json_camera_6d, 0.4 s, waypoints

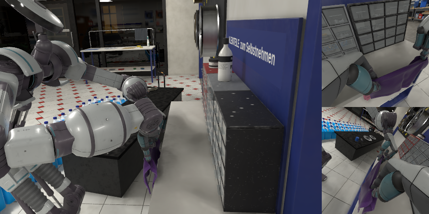R -52 190 1016, 2 93 36, 11 -36 93, 0, tips 18 49 153, 28 66 156, 9 56 78. L -29 144 1232, -7 99 -9, -97 -4 25, 0, tips 22 -45 154, 26 -66 156, 9 -56 79. Camera 1422, -5 -95 -31
{"right": {"position": [-0.052, 0.190, 1.016], "rotation": [-0.994, -0.023, 0.105, 0.106, -0.358, 0.928], "gripper": 0.000, "thumb": [0.018, 0.049, 0.153], "index": [0.028, 0.066, 0.156], "middle": [0.009, 0.056, 0.078]}, "left": {"position": [-0.029, 0.144, 1.232], "rotation": [-0.243, -0.099, -0.965, -0.968, -0.042, 0.248], "gripper": 0.000, "thumb": [0.022, -0.045, 0.154], "index": [0.026, -0.066, 0.156], "middle": [0.009, -0.056, 0.079]}}

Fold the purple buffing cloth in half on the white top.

{"right": {"position": [0.021, 0.215, 1.016], "rotation": [-0.991, 0.048, 0.128, 0.103, -0.357, 0.928], "gripper": 0.000, "thumb": [0.024, 0.071, 0.145], "index": [0.029, 0.043, 0.146], "middle": [0.009, 0.056, 0.078]}, "left": {"position": [0.031, 0.167, 1.233], "rotation": [-0.215, -0.084, -0.973, -0.970, -0.096, 0.222], "gripper": 0.000, "thumb": [0.024, -0.071, 0.144], "index": [0.029, -0.042, 0.146], "middle": [0.009, -0.055, 0.079]}}
